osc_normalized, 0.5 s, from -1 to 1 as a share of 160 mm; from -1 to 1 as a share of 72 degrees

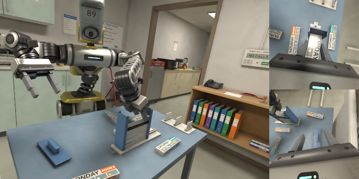R 431 -279 1067, 62 33 -72, 47 -88 0, 66. L 529 68 966, -9 57 -82, 99 16 0, 41. Base. Camera 989 -334 1232, -77 59 -24, 57 81 13

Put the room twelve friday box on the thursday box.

[0.000, 0.000, 0.000, 0.000, 0.000, 0.000, -0.20, 0.002, 0.002, -0.078, 0.000, 0.000, 0.000, 0.38, 0.000, 0.000, 0.000]
